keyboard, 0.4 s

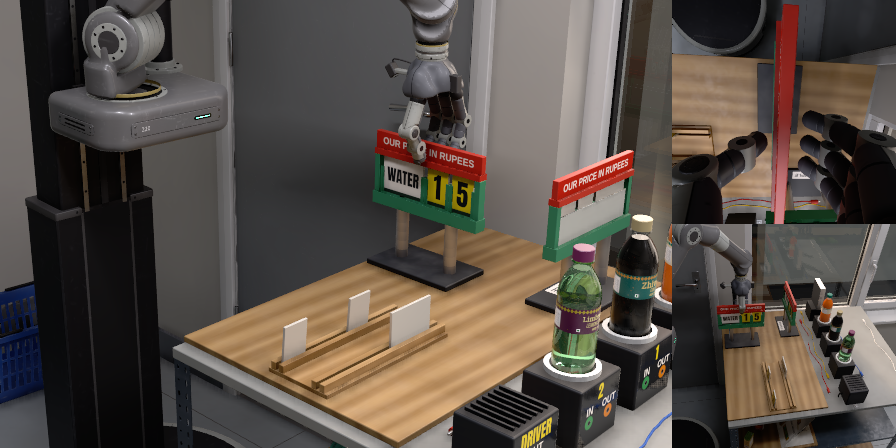R 185 603 1990, 3 100 5, 69 -6 72, 37, tips 0 -32 176, 30 29 178, 0 29 178, -30 29 178. Base. Camera 865, 0 36 93, 100 -1 0

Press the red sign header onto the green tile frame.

> a10 r51 s14 k1 l3 z23 thumb 0 -5 0 index 0 5 0 middle 0 6 0 ring 0 6 0
